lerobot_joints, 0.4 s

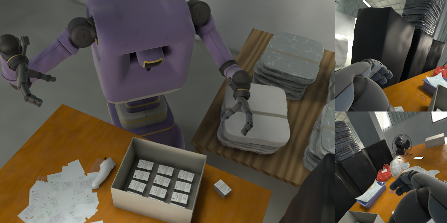R joints 25 59 44 123 83 -91 79, 431 -426 423, 46 75 -48, 83 -56 -8, 83, tips 17 -11 104, 26 92 107, 7 92 107. L joints 33 27 -10 113 35 -57 63, 612 207 219, 41 -74 -54, -91 -38 -16, 83, tips 17 11 104, 26 -92 107, 7 -92 107. Torso joints 271. Camera 1302 -337 1244, -61 24 -75, 33 94 3
{"right_j1.pos": 24.6, "right_j2.pos": 59.1, "right_j3.pos": 43.5, "right_j4.pos": 123.4, "right_j5.pos": 83.3, "right_j6.pos": -91.0, "right_j7.pos": 78.8, "right_grip.pos": 100, "right_thumb_x.pos": 16.7, "right_thumb_y.pos": -10.8, "right_thumb_z.pos": 104.2, "right_index_x.pos": 26.3, "right_index_y.pos": 91.7, "right_index_z.pos": 106.6, "right_middle_x.pos": 7.2, "right_middle_y.pos": 91.7, "right_middle_z.pos": 106.6, "left_j1.pos": 32.9, "left_j2.pos": 26.9, "left_j3.pos": -10.3, "left_j4.pos": 113.0, "left_j5.pos": 35.4, "left_j6.pos": -57.5, "left_j7.pos": 62.9, "left_grip.pos": 100, "left_thumb_x.pos": 16.7, "left_thumb_y.pos": 10.8, "left_thumb_z.pos": 104.2, "left_index_x.pos": 26.3, "left_index_y.pos": -91.8, "left_index_z.pos": 106.6, "left_middle_x.pos": 7.2, "left_middle_y.pos": -91.8, "left_middle_z.pos": 106.6, "t1.pos": 271.4}

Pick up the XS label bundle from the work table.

{"right_j1.pos": 24.5, "right_j2.pos": 59.1, "right_j3.pos": 43.4, "right_j4.pos": 123.4, "right_j5.pos": 83.2, "right_j6.pos": -90.9, "right_j7.pos": 78.8, "right_grip.pos": 100, "right_thumb_x.pos": 16.7, "right_thumb_y.pos": -10.8, "right_thumb_z.pos": 104.2, "right_index_x.pos": 26.3, "right_index_y.pos": 91.7, "right_index_z.pos": 106.6, "right_middle_x.pos": 7.2, "right_middle_y.pos": 91.7, "right_middle_z.pos": 106.6, "left_j1.pos": 36.9, "left_j2.pos": 22.0, "left_j3.pos": -15.7, "left_j4.pos": 92.5, "left_j5.pos": 38.1, "left_j6.pos": -47.3, "left_j7.pos": 55.0, "left_grip.pos": 100, "left_thumb_x.pos": 16.7, "left_thumb_y.pos": 10.8, "left_thumb_z.pos": 104.2, "left_index_x.pos": 26.3, "left_index_y.pos": -91.7, "left_index_z.pos": 106.6, "left_middle_x.pos": 7.2, "left_middle_y.pos": -91.7, "left_middle_z.pos": 106.6, "t1.pos": 271.4}
